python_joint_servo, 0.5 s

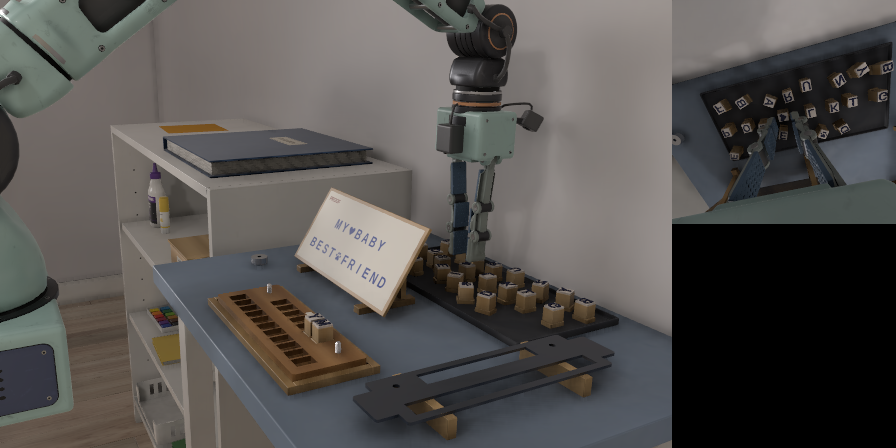R joints -1 46 6 72 -4 63 6, 633 42 60, -1 0 -100, 2 -100 0, 25. Torso joints 269. Base. Camera 59 -674 333, 44 86 -26, 89 -46 0
arm.servo_j([-0.011, 0.798, 0.099, 1.254, -0.077, 1.103, 0.100])
arm.gripper.move(0.025)
torso.move(0.269)
base.move(0.000, 0.000, 0.000)

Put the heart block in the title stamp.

arm.servo_j([-0.018, 0.828, 0.087, 1.262, -0.071, 1.064, 0.140])
